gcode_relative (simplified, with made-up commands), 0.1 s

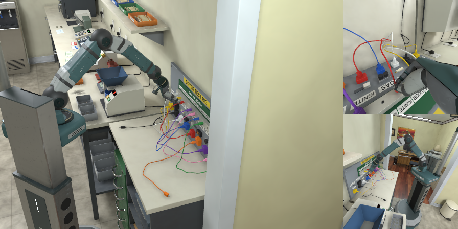R 631 -318 1059, 27 -78 -57, 50 62 -61, 0, tips 17 37 124, 17 52 125, 7 44 65. Base. Camera -946 -1194 2007, 75 44 -50, 50 -86 0

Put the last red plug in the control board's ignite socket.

G91 G1 X2.1 Y-2.1 Z0.7 A0.0 B-0.1 C-0.3 S0.0
M100 (thumb) -0.4 -1.0 1.1
M100 (index) 0.3 1.3 1.3
M100 (middle) 0.0 -0.6 1.1
